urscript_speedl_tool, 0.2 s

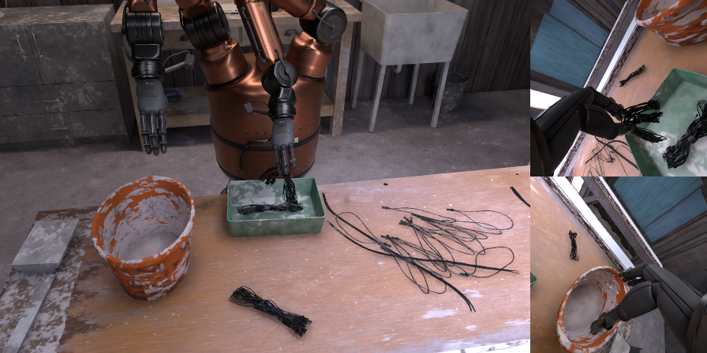R -214 424 764, 0 100 0, 15 0 -99, 81, tips 13 -10 103, 18 89 104, 3 90 105, -11 90 102. L 38 555 846, 11 99 -11, 2 10 99, 13, tips 12 -24 105, 18 -49 107, 3 -50 107, -10 -37 101. Camera 720, 0 57 82, 100 0 0

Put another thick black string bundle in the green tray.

speedl(in_tool([0.000, 0.000, 0.000, 0.00, 0.00, 0.00]), a=5) # right
rq_move(0) # right
set_thumb([0.000, 0.000, 0.000]) # right
set_index([0.000, 0.000, 0.000]) # right
set_middle([0.000, 0.000, 0.000]) # right
set_ring([0.000, 0.000, 0.000]) # right
speedl(in_tool([0.022, 0.024, 0.150, -0.01, 0.00, -0.02]), a=5) # left
rq_move(255) # left
set_thumb([0.000, 0.000, 0.000]) # left
set_index([0.000, 0.000, 0.000]) # left
set_middle([0.000, 0.000, 0.000]) # left
set_ring([0.000, 0.000, 0.000]) # left
